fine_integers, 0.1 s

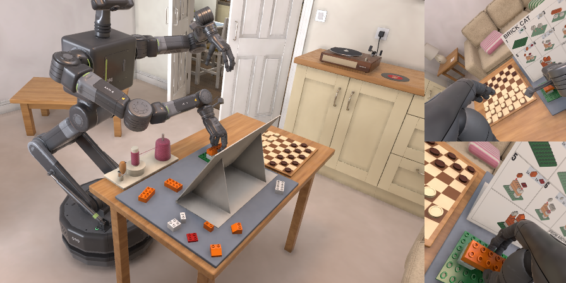R 580 64 62, 0 1 -100, 93 -37 0, 26, tips 15 25 124, 25 65 126, 7 66 125, -10 43 56, -22 42 51. L 470 253 360, 0 0 -100, -98 17 0, 96, tips 15 12 123, 21 -106 124, 4 -106 125, -13 -107 122, -28 -104 102. Base. Camera 1028 -1103 785, -33 81 -49, 91 42 8
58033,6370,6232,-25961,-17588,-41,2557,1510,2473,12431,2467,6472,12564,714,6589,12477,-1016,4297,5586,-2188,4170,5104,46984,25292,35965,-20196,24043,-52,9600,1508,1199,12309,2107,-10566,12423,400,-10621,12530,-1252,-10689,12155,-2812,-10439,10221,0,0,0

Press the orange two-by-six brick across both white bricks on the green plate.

57964,6370,5367,-25957,-17593,-34,1066,2008,5872,11181,2167,4674,11964,517,5090,11878,-1026,4310,5548,-2148,4170,5113,46926,25287,36009,-20188,24029,-38,9600,1508,1199,12309,2107,-10566,12423,400,-10621,12529,-1251,-10689,12155,-2812,-10439,10221,0,-24,0
